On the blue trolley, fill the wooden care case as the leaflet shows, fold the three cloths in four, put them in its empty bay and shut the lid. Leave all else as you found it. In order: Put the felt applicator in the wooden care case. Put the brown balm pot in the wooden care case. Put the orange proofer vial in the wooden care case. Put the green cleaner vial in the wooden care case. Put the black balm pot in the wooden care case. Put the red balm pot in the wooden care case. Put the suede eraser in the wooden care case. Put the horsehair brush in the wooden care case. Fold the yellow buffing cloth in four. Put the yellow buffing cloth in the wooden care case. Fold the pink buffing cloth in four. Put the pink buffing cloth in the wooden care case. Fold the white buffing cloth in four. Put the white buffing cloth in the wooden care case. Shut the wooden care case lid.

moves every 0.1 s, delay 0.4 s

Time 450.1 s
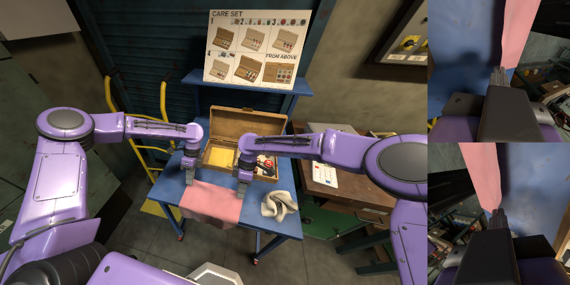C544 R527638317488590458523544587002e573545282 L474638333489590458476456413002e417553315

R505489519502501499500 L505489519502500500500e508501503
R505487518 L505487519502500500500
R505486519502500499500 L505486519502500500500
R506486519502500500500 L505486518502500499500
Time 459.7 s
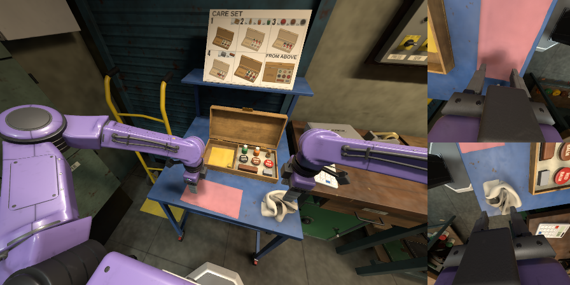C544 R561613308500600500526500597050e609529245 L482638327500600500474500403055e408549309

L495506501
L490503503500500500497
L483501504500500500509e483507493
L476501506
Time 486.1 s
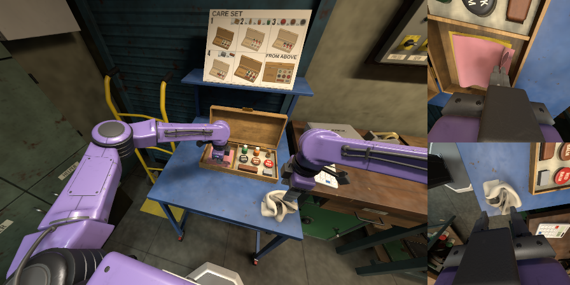C544 R561613308500600500526500597050e609529245 L507641362504599513474514404002e430567322

L500499500500500500520
L500498500500500500531
L500497500
L500495500500500500503
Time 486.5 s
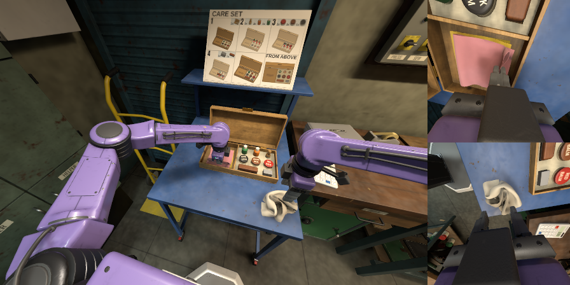C544 R561613308500600500526500597050e609529245 L507641362504599515474515405002e430567322

L500492500
L500490500
L499487500
L498485500500500500505
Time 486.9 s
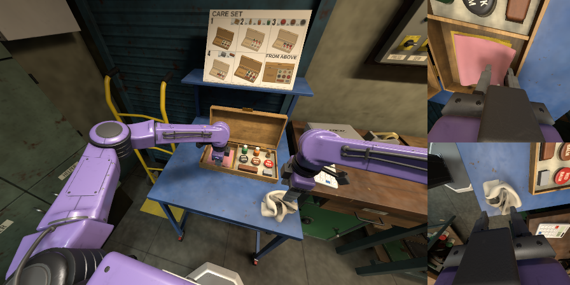C544 R561613308500600500526500597050e609529245 L507640362504599515474515405036e430567322

L496479500
L493474500
L488471501499500500500
L482472501497500501504e486491495
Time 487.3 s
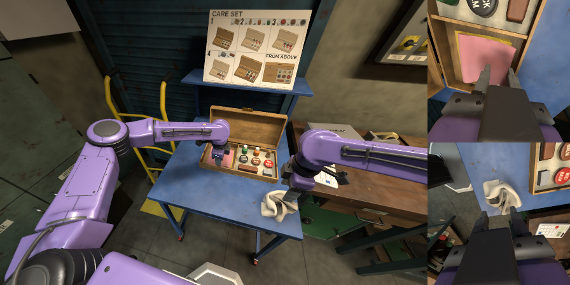C544 R561613308500600500526500597050e609529245 L507636362504599515474516405041e429565321

L477475501496500501500
L474479501495500501500
L476484500496500501500
L481489500497500501500
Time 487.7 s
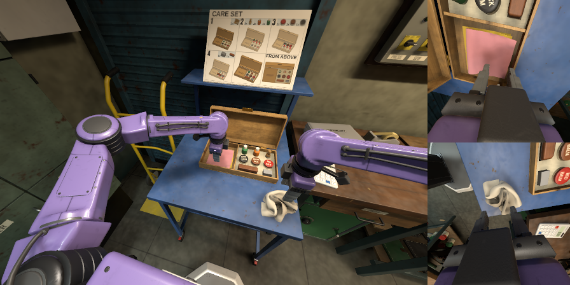C544 R561613308500600500526500597050e609529245 L503628362504599514474515404045e426560320

L489493500
hold
hold
hold
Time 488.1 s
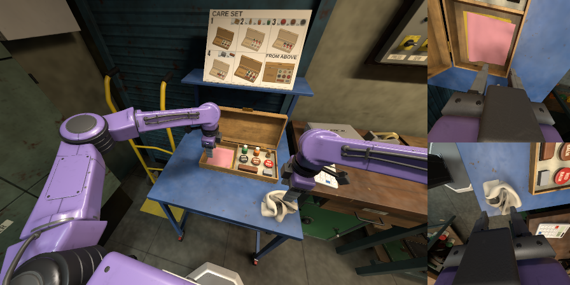C544 R561613308500600500526500597050e609529245 L496621362503600510474510404045e420558318

R497503499500497500500 L497498498499500498500
R493506498500492500500 L494496496498500495500
R488511497500486500500 L489493494496500491500
R485514496500482500497 L486490492495499487500
R483517495500481500500 L483488491494499485500
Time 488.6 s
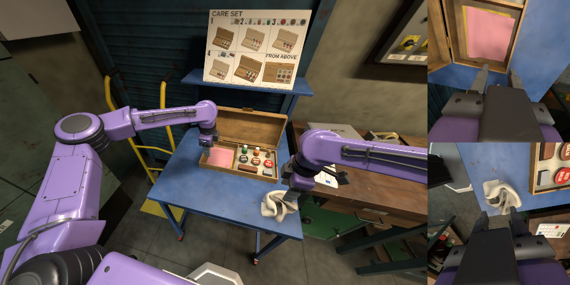C544 R561613308500600500526500597050e609529245 L494621362503600509474509404045e419558318

R483518495500481500500 L483488490493499484500
R484520495500484500500 L483488490493499485500
R486522495500487500500e499511515 L484487490493499485500
R488524496500491500500 L483487490493499485500
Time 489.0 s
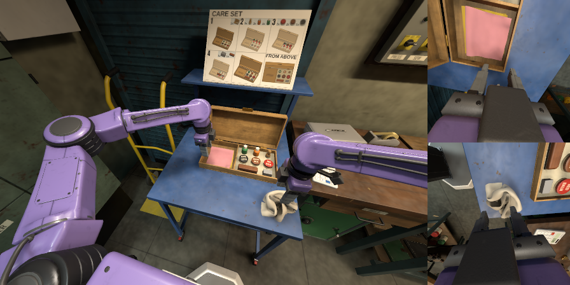C544 R557617307500600500510500599047e608531249 L491618360513599505476508403045e410560314

R490525496500494500500 L483487490493500484500
R493522496 L483487490494500484500
R495517497 L484488490494499484500
R497511498 L486489489495499484500
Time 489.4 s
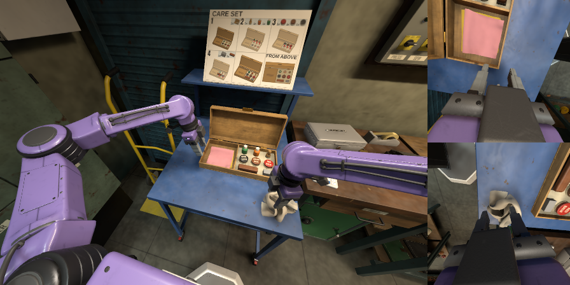C544 R552624306501600500492500600047e607534254 L485614357531595497478504403045e399563308

R499505499 L487490488495498484500
L488491488496498484500
L489492488496498484500
L490493487497498484500
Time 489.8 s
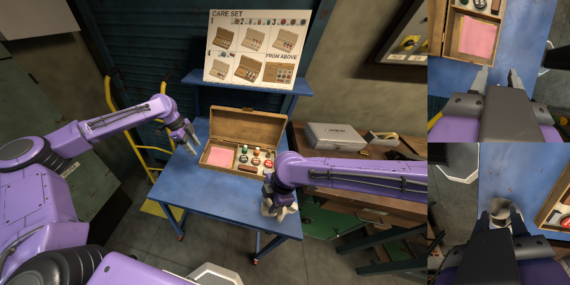C544 R550631304501600500488500599047e606536257 L480610354548587491479502402045e390567301

L491494487497498483500
L491494487497498483500
L491493488497498483500
L490493487497498484500
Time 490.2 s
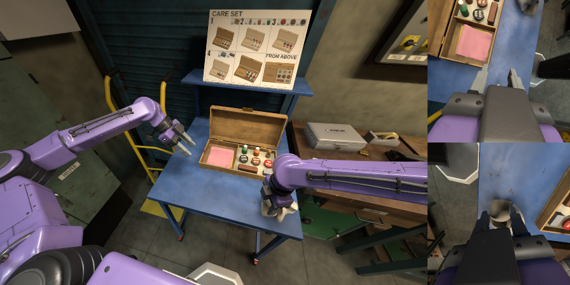C544 R550632304500600500488500599047e606536258 L476607350564576489481501402045e383570293

L490493488497498484500
L490493487497498484500
L491493488497498484500
L492494489498498486500
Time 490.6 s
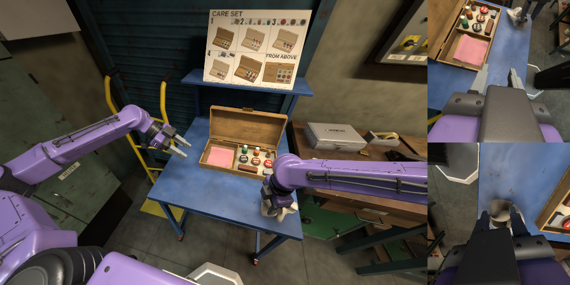C544 R550632304500600500488500599047e606536257 L472605345578562488484501401045e377574285

L494495492498499489500
L496497495
L498499498499500497500
hold
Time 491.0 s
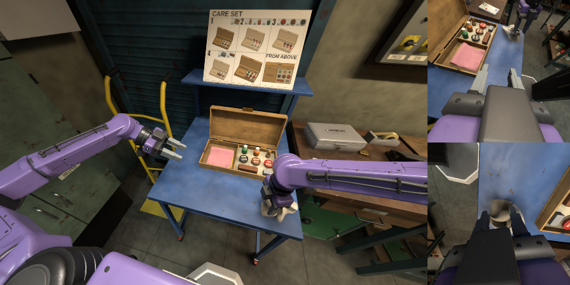C544 R550632304500600500488500599047e606536257 L469602341588546489487500401045e374576277

L500500500
hold
hold
R499504500
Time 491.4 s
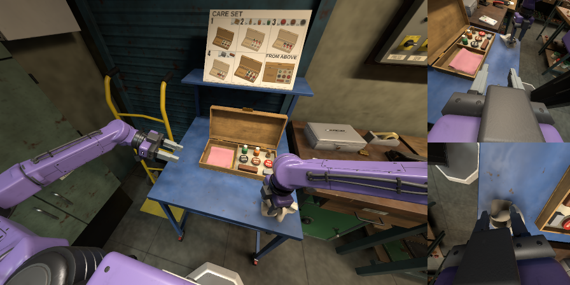C544 R550632304500600500488500599047e606536257 L468601340591539489488500401045e373576275

R499509500
R498517500
R498523500
R499527500
R501528500e500515512
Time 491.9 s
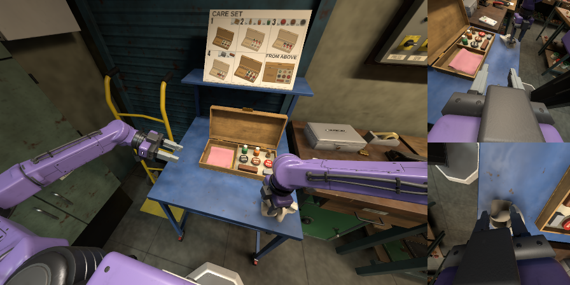C544 R549633304501600500488500599047e606537258 L468601340591539489488500401045e373576275

R501524500e501514510
R501519500500500501497e501511507
R501513500500500501509e500507505
R500509500
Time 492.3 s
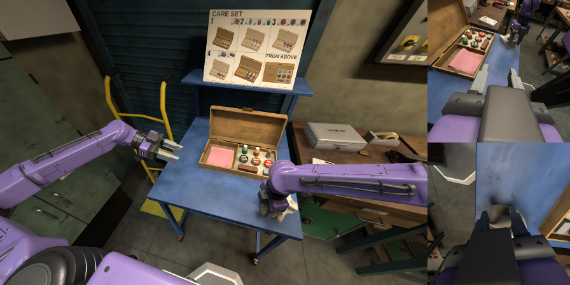C544 R549641304501600500488500599047e605540262 L468601340591539489488500401045e373576275

hold
hold
R500502499500500500494
hold
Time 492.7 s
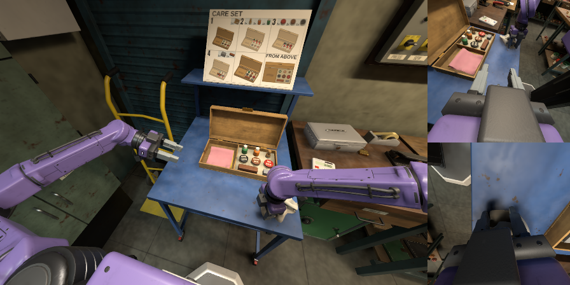C544 R549647304500600500488500599046e605543264 L468601340591539489488500401045e373576275

hold
R501502500
R501502500500500500494
hold
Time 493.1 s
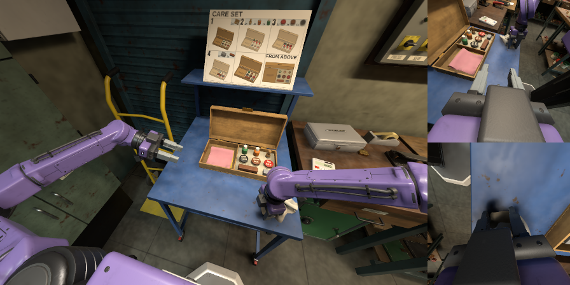C544 R549647304500600500488500599040e605543265 L468601340591539489488500401045e373576275

R501502500500500500495
hold
R500501500500500500494
hold
